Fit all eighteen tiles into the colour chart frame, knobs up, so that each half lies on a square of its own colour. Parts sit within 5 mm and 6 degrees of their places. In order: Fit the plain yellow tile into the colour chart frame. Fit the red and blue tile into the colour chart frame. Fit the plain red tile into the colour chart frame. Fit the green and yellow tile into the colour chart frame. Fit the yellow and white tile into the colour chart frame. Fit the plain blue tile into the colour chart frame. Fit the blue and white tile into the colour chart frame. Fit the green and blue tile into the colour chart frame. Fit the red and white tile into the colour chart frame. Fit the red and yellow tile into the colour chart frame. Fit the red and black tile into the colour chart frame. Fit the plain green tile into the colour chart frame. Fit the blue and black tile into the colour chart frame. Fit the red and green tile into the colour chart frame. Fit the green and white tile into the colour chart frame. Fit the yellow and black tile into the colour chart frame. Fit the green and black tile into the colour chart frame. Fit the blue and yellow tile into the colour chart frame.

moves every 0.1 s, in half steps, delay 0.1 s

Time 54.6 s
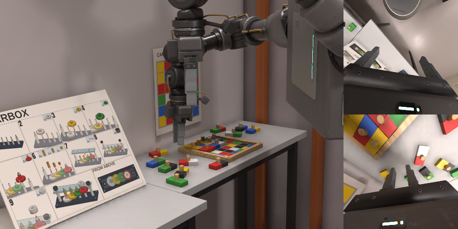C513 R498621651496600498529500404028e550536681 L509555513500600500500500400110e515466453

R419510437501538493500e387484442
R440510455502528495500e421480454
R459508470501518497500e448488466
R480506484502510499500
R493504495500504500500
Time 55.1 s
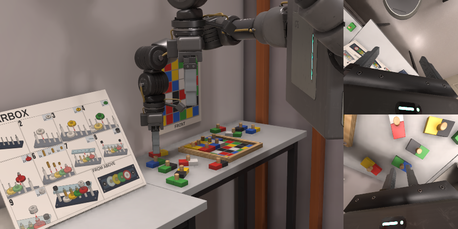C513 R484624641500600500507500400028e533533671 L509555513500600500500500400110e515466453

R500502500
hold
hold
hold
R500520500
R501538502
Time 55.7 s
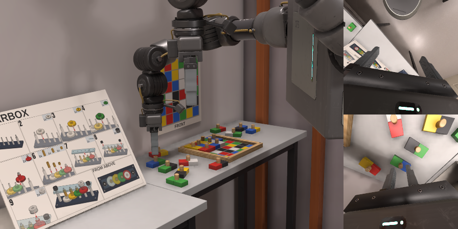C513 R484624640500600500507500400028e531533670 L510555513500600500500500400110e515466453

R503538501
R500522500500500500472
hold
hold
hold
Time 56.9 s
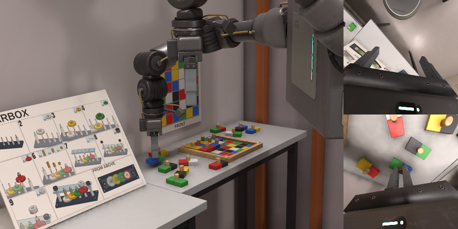C513 R484626641500600500507500400012e531534670 L509555513500600500500500400110e515466453

R551464516500454500500
R570480524500438500500
R587492531500422500500
R595494533500414500500
R599496533501408497500
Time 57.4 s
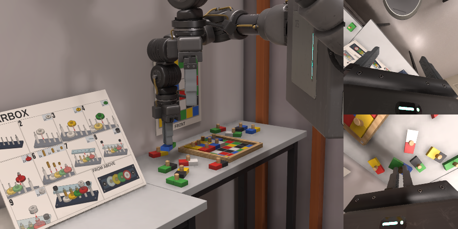C513 R496618645499600500545500411012e543528678 L509555513500600500500500400110e514465453

R601498532501408497500
R599502533500408500500
R599506533500408500500
R591506531500416500500
R580506527500426500500
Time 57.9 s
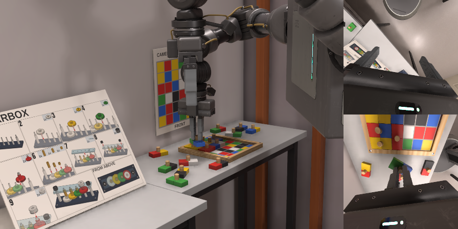C513 R520618653500600500594500466012e565528686 L509555513500600500500500400110e514465453

R559508521500446500500
R539512513500462500500
R519522506500480500500
R508532502
R501530502
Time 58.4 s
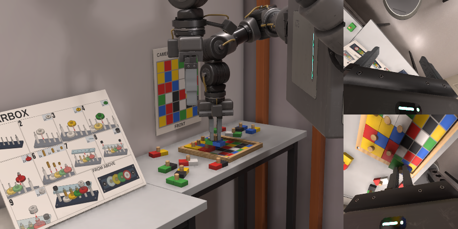C513 R533621657500600500600500508012e579528689 L510555513500600500500500400110e514465453

R500516500
hold
R499500498
hold
hold
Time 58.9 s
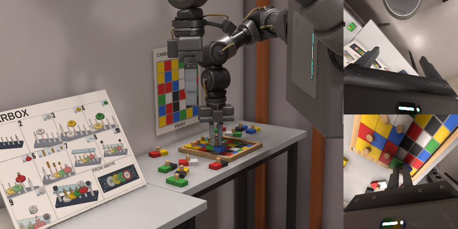C513 R534625658500600500600500509012e578528688 L510555513500600500500500400110e514465453

hold
R497510499
R496520497
R496522497
R498516496500500500510
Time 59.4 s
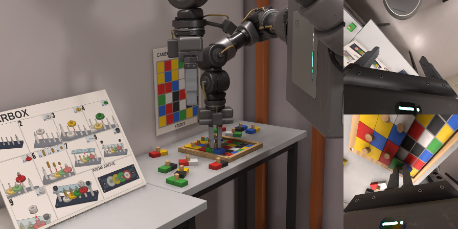C513 R533627657500600500600500509012e577529688 L510555513500600500500500400110e514465453

R499508498500500500508
hold
hold
hold
hold
hold
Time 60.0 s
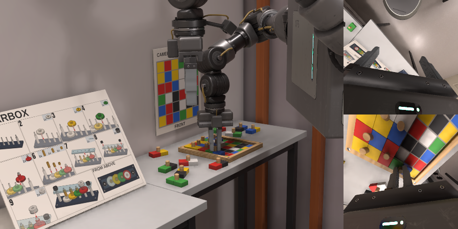C513 R533629657500600500600500509012e576529688 L510555513500600500500500400110e514465453

hold
R500496500
R500478500
R499462498500500500508
R487462489
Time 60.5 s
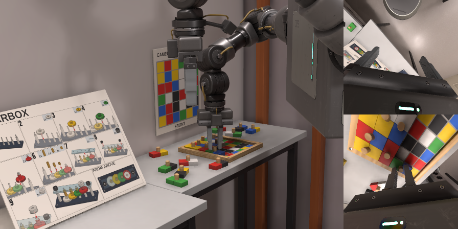C513 R533626657500600500600500509020e576529688 L509555513500600500500500400110e514465453

R471474475500502500500
R445486457499504498500
R426492442501506497500
R415502434502506499500e380500471
R419508437500506500500e387504463
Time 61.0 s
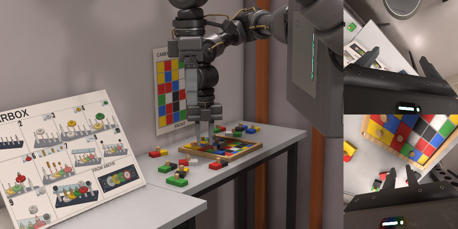C513 R522621648500600500600500506028e566529686 L510555513500600500500500400110e514465453

R437510450e415500468
R459510465e444506476
R480508484
R493506495
hold
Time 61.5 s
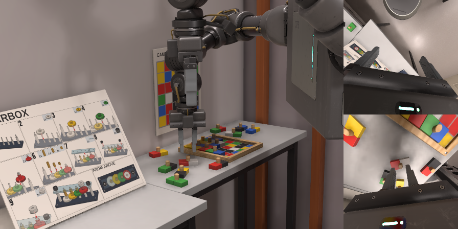C513 R510624639500600500600500504028e547530680 L510555513500600500500500400110e515466453

hold
hold
R500520500
R498538501
R499538503
R498522501501500502472
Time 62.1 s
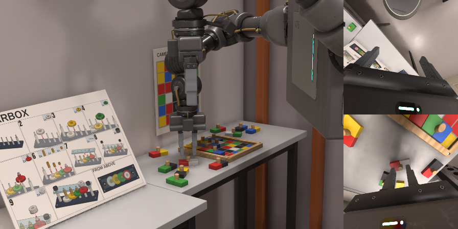C513 R510627639500600500600500504028e546532679 L510555513500600500500500400110e515466453

hold
hold
hold
R500500500
hold
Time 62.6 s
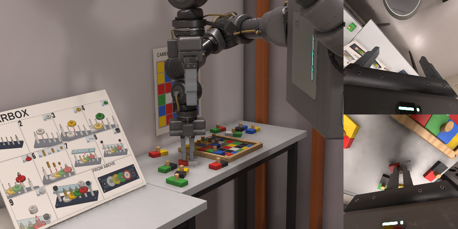C513 R510630639500600500600500504012e546533679 L510555513500600500500500400110e515466453

R500496500
R500474500
R503450501500498500500
R506440503500486500500
R514446509501472497500
R520464516501450497500
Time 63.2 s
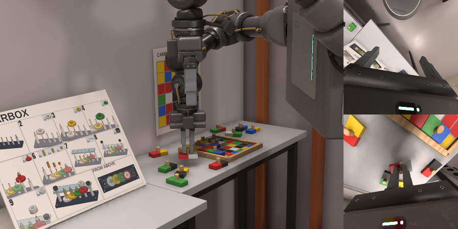C513 R510623640499600500600501507012e548530680 L509555513500600500500500400110e515466453

R527482524500432500500
R537494530500414500500
R540496533500406500500
R543494534500400500500
R543496534500400500500
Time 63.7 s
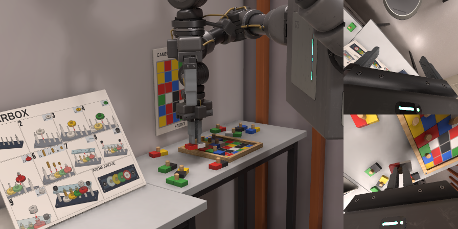C513 R517618646500600500580500560012e558528684 L509555513500600500500500400110e515466453

R540498533500402500500
R540500533500400500500
R540500533500400500500
R541502535500400500500
R543504534500398500500
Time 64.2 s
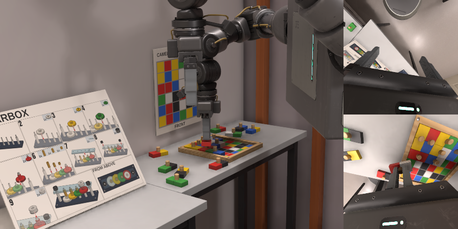C513 R527617654500600500510500599012e572528688 L509555513500600500500500400110e515466453

R540506533500400500500
R537506530500408500500
R533506528500420500500
R525506521500440500500
R516508514500458500500
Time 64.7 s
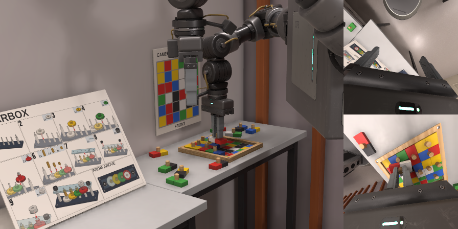C513 R536619661500600500437500578012e584527689 L510555513500600500500500400110e515466453

R508522507500478500500
R504532503
R502528499
R499516498
hold
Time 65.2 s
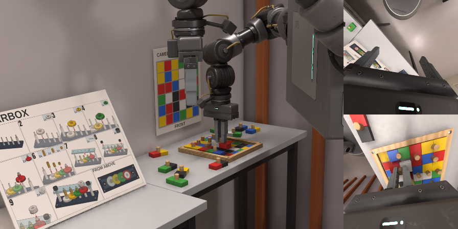C513 R538624663500600500423500564012e586528689 L509555513500600500500500400110e515466453

hold
hold
hold
R497510499
R496522500
